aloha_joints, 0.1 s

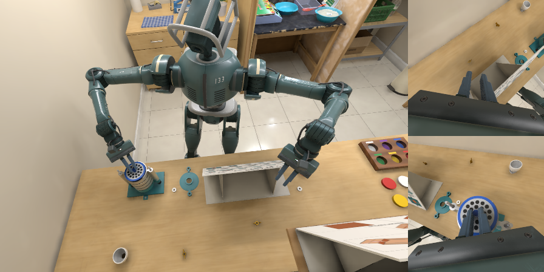R joints 99 82 -106 116 -81 43 -17, 468 -290 198, 47 46 -75, 71 -70 1, 12. L joints 108 74 -90 105 -78 76 -5, 486 326 319, 39 -29 -87, -60 -80 0, 20. Torso joints 412. Base. Camera 775 129 983, -55 -13 -83, -16 99 -6
[1.881, 1.294, -1.572, 1.826, -1.364, 1.331, -0.084, 0.18, 1.729, 1.437, -1.853, 2.021, -1.419, 0.745, -0.301, 0.11, 0.412, 0.000, 0.000, 0.000]

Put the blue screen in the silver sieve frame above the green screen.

[1.881, 1.294, -1.573, 1.826, -1.364, 1.331, -0.084, 0.18, 1.713, 1.434, -1.859, 2.017, -1.427, 0.726, -0.305, 0.00, 0.412, 0.000, 0.000, 0.000]
